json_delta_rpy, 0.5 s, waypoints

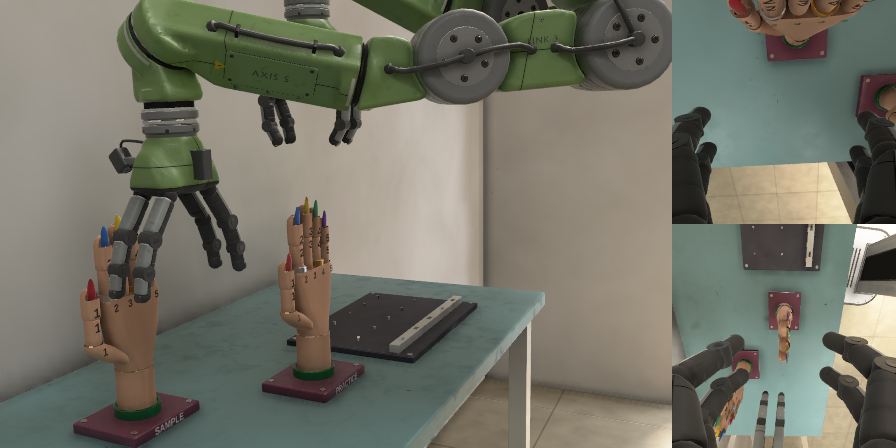R 417 197 1144, 0 -1 -100, -99 -13 0, 70, tips 18 -43 147, 18 43 147, -18 43 147, -18 -43 147. L 423 449 1007, 0 0 -100, 0 -100 0, 126, tips 18 74 147, 18 -74 147, -18 -74 147, -18 74 147. Base. Camera -144 1014 1185, 53 -83 -16, -84 -54 -3

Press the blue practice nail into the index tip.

{"done": true}
